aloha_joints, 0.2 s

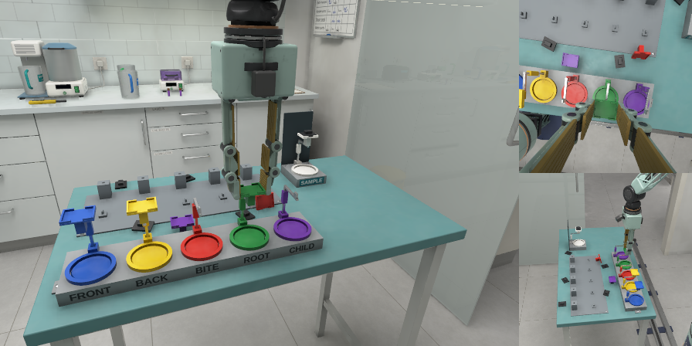R joints 59 22 118 1 39 -59, 358 -531 150, 2 0 -100, -1 -100 0, 46. Torso joints 72. Base. Camera -153 -353 411, 85 -33 -41, -35 -94 2
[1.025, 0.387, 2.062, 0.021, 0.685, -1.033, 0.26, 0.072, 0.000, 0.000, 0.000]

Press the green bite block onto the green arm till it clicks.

[1.025, 0.391, 2.059, 0.020, 0.689, -1.032, 0.33, 0.072, 0.000, 0.000, 0.000]
